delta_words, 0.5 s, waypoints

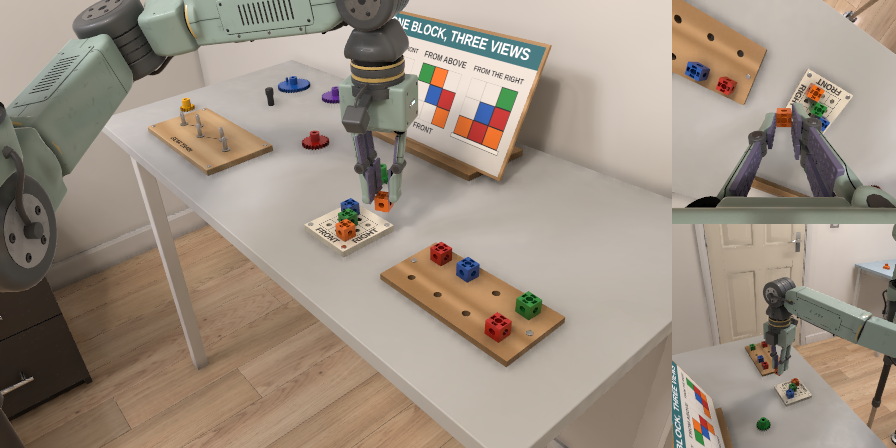R 32 390 677, 0 100 0, -91 0 42, 19. Camera 475, -4 55 84, 100 8 0

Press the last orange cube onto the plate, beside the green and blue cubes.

R left 32 down 12 away 37 cw 27 tipleft 1 close 19
